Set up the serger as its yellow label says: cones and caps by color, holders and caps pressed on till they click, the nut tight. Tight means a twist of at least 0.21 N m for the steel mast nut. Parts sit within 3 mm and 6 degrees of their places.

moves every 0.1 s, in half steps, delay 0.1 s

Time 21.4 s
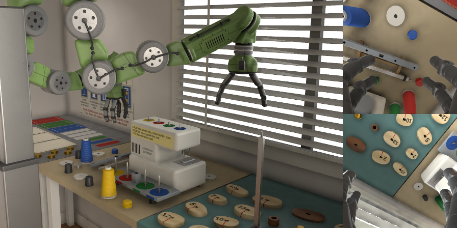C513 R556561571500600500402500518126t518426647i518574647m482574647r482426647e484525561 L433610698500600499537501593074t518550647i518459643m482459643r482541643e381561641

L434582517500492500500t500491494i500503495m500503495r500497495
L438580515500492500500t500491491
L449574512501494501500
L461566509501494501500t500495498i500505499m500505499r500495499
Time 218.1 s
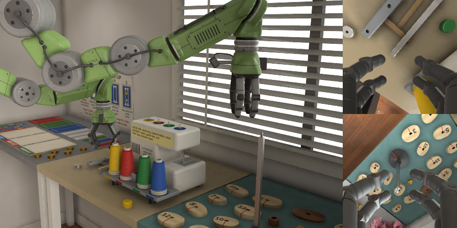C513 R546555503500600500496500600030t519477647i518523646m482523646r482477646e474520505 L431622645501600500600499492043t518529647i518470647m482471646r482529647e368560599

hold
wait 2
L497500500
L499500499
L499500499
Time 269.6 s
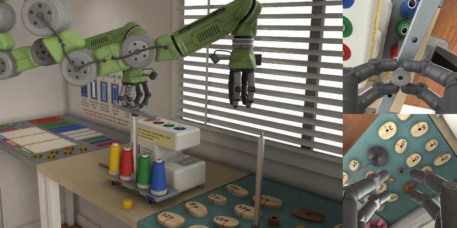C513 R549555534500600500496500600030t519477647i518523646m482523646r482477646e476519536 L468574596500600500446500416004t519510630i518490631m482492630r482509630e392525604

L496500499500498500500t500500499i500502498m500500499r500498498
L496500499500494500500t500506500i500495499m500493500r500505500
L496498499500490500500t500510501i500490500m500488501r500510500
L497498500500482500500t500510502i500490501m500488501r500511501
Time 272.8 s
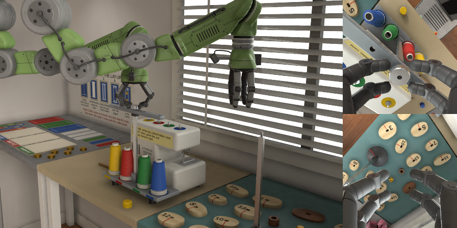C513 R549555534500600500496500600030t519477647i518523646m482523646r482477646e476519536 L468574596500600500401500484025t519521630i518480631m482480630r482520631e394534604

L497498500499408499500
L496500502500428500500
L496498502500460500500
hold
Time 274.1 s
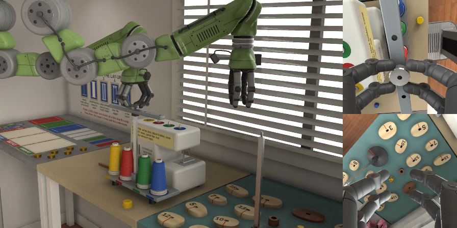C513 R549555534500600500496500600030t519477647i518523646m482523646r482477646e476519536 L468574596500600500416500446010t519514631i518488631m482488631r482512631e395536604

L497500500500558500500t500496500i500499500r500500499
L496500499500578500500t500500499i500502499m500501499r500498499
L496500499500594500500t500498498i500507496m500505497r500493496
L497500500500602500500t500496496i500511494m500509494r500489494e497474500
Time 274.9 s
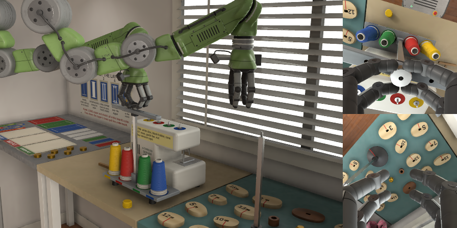C513 R549555534500600500496500600030t519477647i518523646m482523646r482477646e476519536 L468574596500600500429500570005t519511629i518490630m482492629r482510630e393529604

L497498500500602500500
L497498500500604500500
L496498502501604499500
L496498502501604499500e501498499
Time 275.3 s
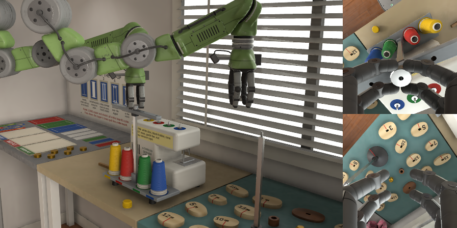C513 R549555534500600500496500600030t519477647i518523646m482523646r482477646e476519536 L468574596500600500498500600005t519511629i518490630m482492629r482510630e392526604

L496498499500604500500
L497498500500604500500e506496500
L497498500500604500500e504502498
L497498500500602500500
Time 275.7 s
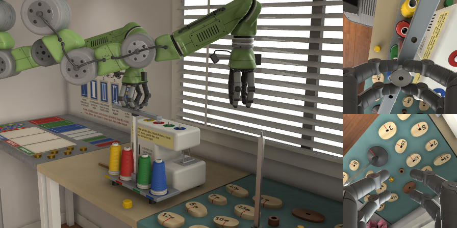C513 R549555534500600500496500600030t519477647i518523646m482523646r482477646e476519536 L468574596500600500569500572005t519511629i518490630m482492629r482510630e392526604

Re503498500 L497498500501604499500e503500500
L496498502501604499500
L494498500500604500500
L496498499500604500500
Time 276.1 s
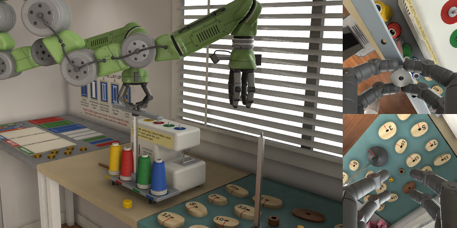C513 R549555534500600500496500600030t519477647i518523646m482523646r482477646e476519536 L468574596500600500600500502005t519511629i518490630m482492629r482510630e392524604

L497498500500604500500
L497498500500604500500
L497498500500602500500
L497498500499604499500
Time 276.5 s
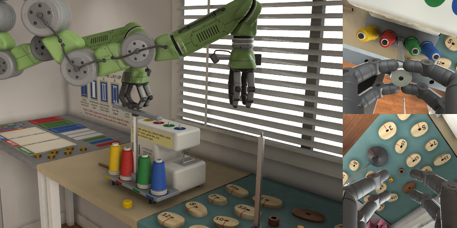C513 R549555534500600500496500600030t519477647i518523646m482523646r482477646e476519536 L468574596500600501573501432005t519511629i518490630m482492629r482510630e391520604

L496498502499604499500
L494498500500604500500
L496498499500604500500
L496498499500604500500
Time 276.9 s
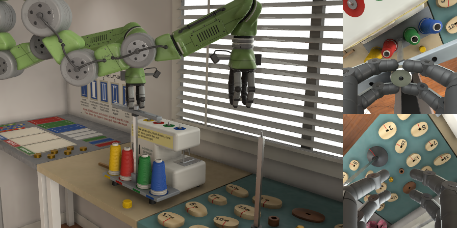C513 R549555534500600500496500600030t519477647i518523646m482523646r482477646e476519536 L468574596500600501503501400005t519511629i518490630m482492629r482510630e391520604

L497498500500600500500
L497498500500582500500
L494498500500560500500
L494498500500534500500
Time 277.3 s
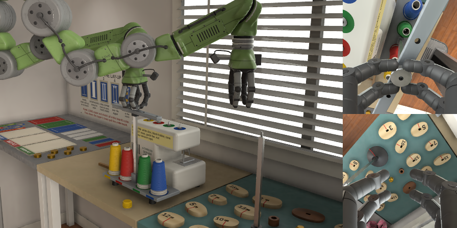C513 R549555534500600500496500600030t519477647i518523646m482523646r482477646e476519536 L468574596500600501445501417005t519511629i518490630m482492629r482510630e391520604

hold
hold
L497496500499498501500i500510494m500508495
Re503498500 L497496500499496501500t500499499i500506496m500503497r500494496e510510501
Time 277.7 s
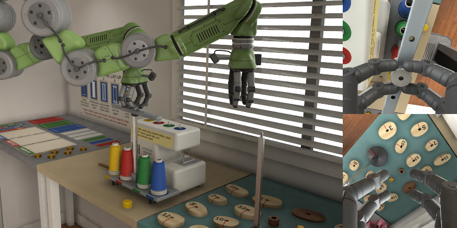C513 R549555534500600500496500600030t519477647i518523646m482523646r482477646e476519536 L468574596500600500441500419005t519511629i518490630m482492629r482510630e391520604

L497496500499490501500t500505501i500497499m500495500r500503499
L496498502500482500500t500509502i500491500m500489501r500509500
L496496502500464500500t500509502i500489501m500487502r500511501
L494498500500444500500t499506501i500491501r500510501
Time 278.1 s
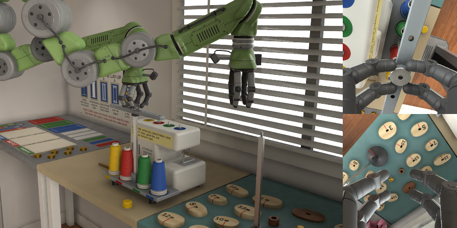C513 R549555534500600500496500600030t519477647i518523646m482523646r482477646e476518536 L468574596500600500454500411019t519519631i518484630m482484630r482516630e392522604

L494498500500422500500t499502500i500496501m500496501r500504501
L497498500500406500500i500499500m500499500
L497498500500398500500
L497498500500396500500
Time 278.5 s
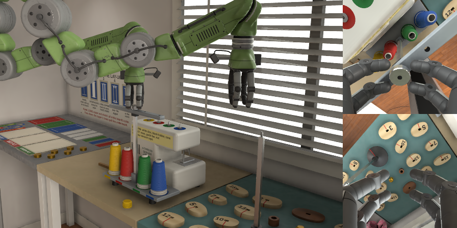C513 R549555534500600500496500600030t519477647i518523646m482523646r482477646e476518536 L468574596500600500519500402025t518521631i518480631m482480631r482520631e392526604

L497498500500394500500
L496498502501396501500
L496498502501396501500
L496498499500396500500
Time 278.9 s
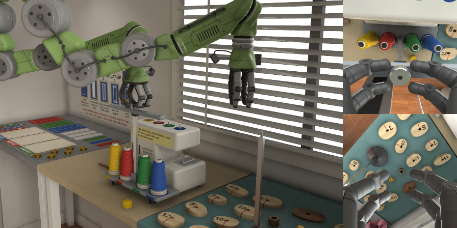C513 R549555534500600500496500600030t519477647i518523646m482523646r482477646e476518536 L468574596499600500583500444025t518521631i518480631m482480631r482520631e393530604

L496498499500396500500
L497500500500396500500e504504501
L497498500500396500500
L497498500500394500500e506502497
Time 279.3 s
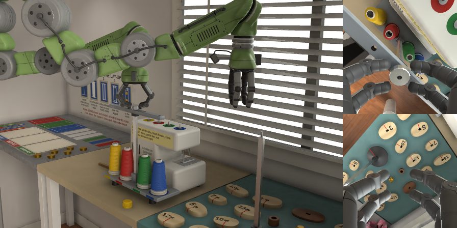C513 R549555534500600500495500600030t519477647i518523646m482523646r482477646e476518536 L468574596500600499598500520025t518521631i518480631m482480631r482520631e394533604

L496500499501394501500e506500497
L496498502501396501500e504496498
L496498502500396500500e504498498
L497498500500396500500e503500500
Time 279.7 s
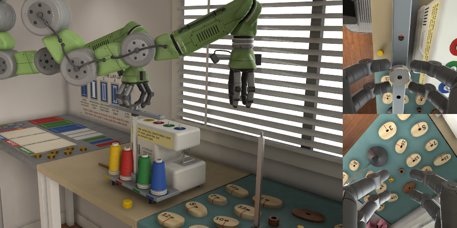C513 R549555534500600500495500600030t519477647i518523646m482523646r482477646e476518536 L468574596500600500555501584025t518521631i518480631m482480631r482520631e394533604

L497500500500396500500e503500500
L497500500500396500500e504498498
L494498500500396500500
Re503502500 L494498500500394500500e504502498
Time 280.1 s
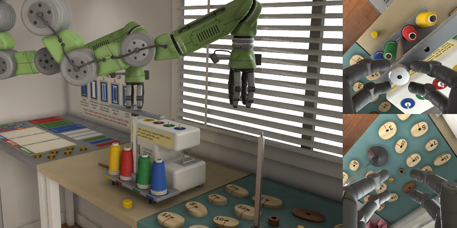C513 R549555534500600500496500600030t519477647i518523646m482523646r482477646e476518536 L468574596500600500480500598025t518521631i518480631m482480631r482520631e394534604

Re503504500 L497498500500394500500e503494500
L497498500500396500500
L497498500500396500500
L496498499500396500500
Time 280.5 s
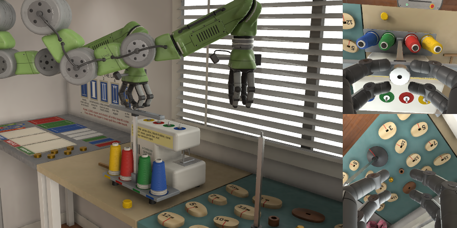C513 R549555534500600500496500600030t519477647i518523646m482523646r482477646e476519536 L468574596500600500416500554025t518521631i518480631m482480631r482520631e395535604

L497500500500396500500
L496500502500396500500
L496498502500396500500
L496498499500398500500
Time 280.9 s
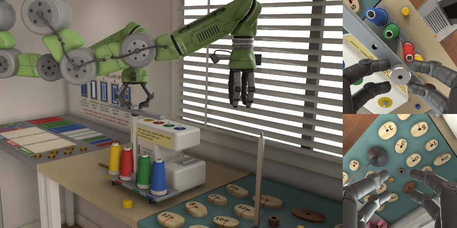C513 R549555534500600500496500600030t519477647i518523646m482523646r482477646e476519536 L468574596500600500402500479025t518521631i518480631m482480631r482520631e396539604

L496498499500414500500
L494498500500434500500
L496498502500462500500
hold
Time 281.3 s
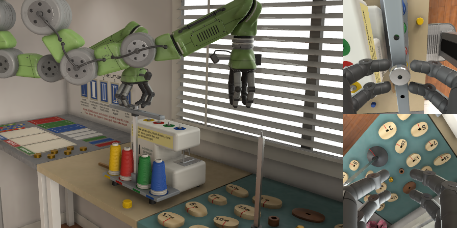C513 R549555534500600500496500600030t519477647i518523646m482523646r482477646e476519536 L468574596500600500425500434025t518521631i518480631m482480631r482520631e396539604

hold
L496500499t500497500i500503500m500503500r500497500
L496500499501502499500t500494500i500505500m500505500r500495500
L496500499501506499500i500505500m500505500r500495500
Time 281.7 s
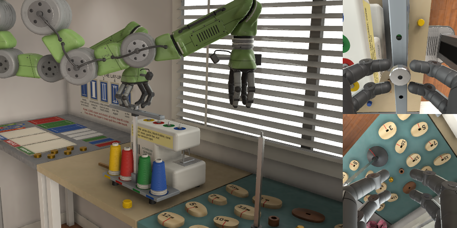C513 R549555534500600500496500600030t519477647i518523646m482523646r482477646e476519536 L468574596500600500425500434020t518518631i518482631m482482631r482518631e396539604

L496498499500510500500i500505500m500505500r500495500
L496498502500516500500t500498500i500505500m500505500r500495500
L496498502500524500500t500498500i500505500m500505500r500495500e500488500
L496500502500542500500t500497500i500505500m500504500r500496500
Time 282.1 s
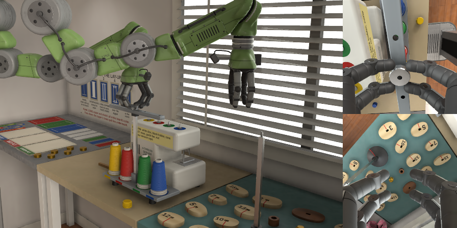C513 R549555534500600500496500600030t519477647i518523646m482523646r482477646e476518536 L468574596500600500417500444010t518514631i518487631m482488631r482513631e396538604

L497500500500562500500t500496500i500503500r500497500e497476500
L497500500500584500500t500501499i500501499r500499499
L496500499500600500500t500499498i500505497m500505497r500495497
L496500499500608500500t500496497i500509494m500509495r500490494e494476500
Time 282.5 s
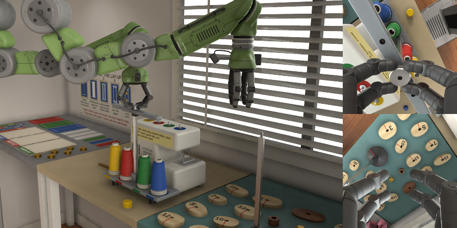C513 R549555534500600500496500600030t519477647i518523646m482523646r482477646e476518536 L468574596500600500400500500008t518513630i518489631m482490630r482511631e394534604

L497498500500610500500t500494496i500511493m500511493r500488493
L497498500500610500500m500510494
L496498502500610500500
L494498500500610500500
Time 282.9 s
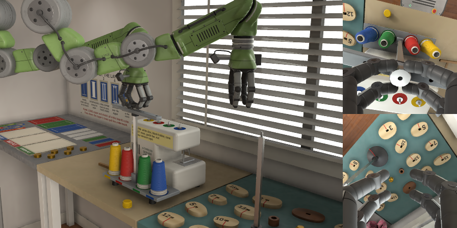C513 R549555534500600500496500600030t519477647i518523646m482523646r482477646e476518536 L468574596500600501433499574006t518512629i518489630m482490630r482511631e393529604

L496498499500610500500
L497498500500610500500
L497498500500610500500
L497498500500610500500e504496501
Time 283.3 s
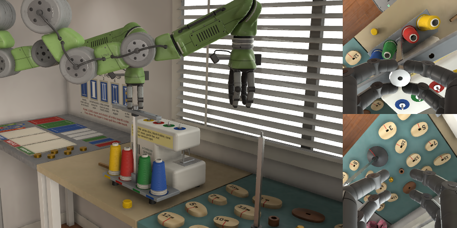C513 R549555534500600500496500600030t519477647i518523646m482523646r482477646e476518536 L468574596500600501509499600006t518512629i518489630m482490630r482511631e392525604

L496498499499610501500e506504500
L496498502500610500500e506504500
L496498502500610500500e504500498
L496498502500610500500e504498498
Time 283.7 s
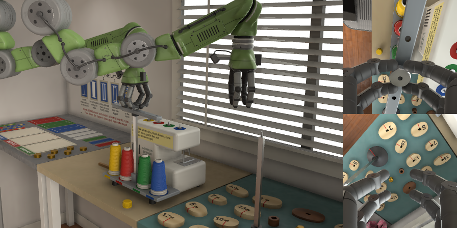C513 R549555534500600500496500600030t519477647i518523646m482523646r482477646e476519536 L468574596500600500580500560006t518512629i518489630m482490630r482511631e392526604

L497498500500610500500e506500500
L496498499500610500500
Re503498500 L496498499500610500500e504498498
Re503496500 L497498500500610500500e504506498
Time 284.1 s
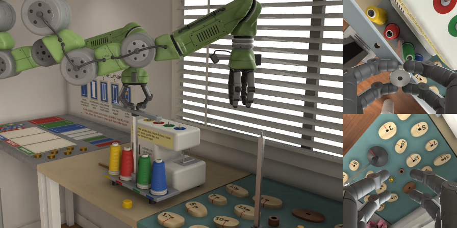C513 R549555534500600500495500600030t519477647i518523646m482523646r482477646e476518536 L468575596500600500598500482006t518512629i518489630m482490630r482511631e392526604

L496498502500610500500
L496498502501610499500
L497498500500610500500
L496498499500610500500
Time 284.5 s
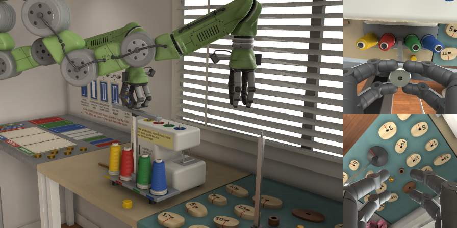C513 R549555534500600500495500600030t519477647i518523646m482523646r482477646e476518536 L468575596499600500554501416006t518512629i518489630m482490630r482511630e392523604

L497498500499612499500
L496498502500612500500
L496498502500606500500
L496498499500588500500
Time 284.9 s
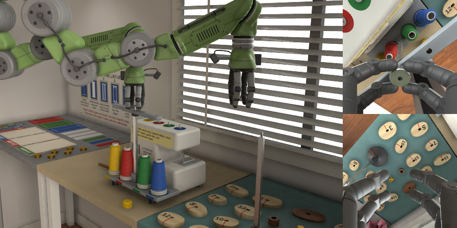C513 R549555534500600500496500600030t519477647i518523646m482523646r482477646e476518536 L468575596500600500475500403006t518512629i518489630m482490630r482511631e391520604

L496498499500566500500
L496498499499536499500
hold
L496498502
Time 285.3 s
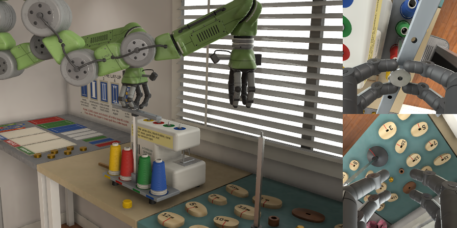C513 R549555534500600500496500600030t519477647i518523646m482523646r482477646e476518536 L468575596500600500446500416006t518512629i518489630m482490630r482511630e391520604

hold
hold
L497498500500498500500t500495497r500489494e506504500
L497496500501496499500t500499499i500505496m500504497r500494496
L497496500501490499500t500504500i500497499m500496499r500503499
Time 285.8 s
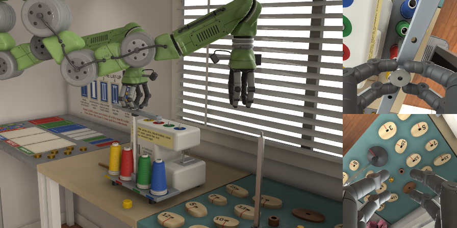C513 R549555534500600500496500600030t519477647i518523646m482523646r482477646e476518536 L468575596500600500448500415006t518512629i518489630m482490630r482511631e391521604

L497496500500482500500t500508501i500491500m500490500r500508500
L496498502500464500500t500509502i500490501m500489501r500510501
L496500502500444500500r500508501
L494500500500420500500t500502501r500503501
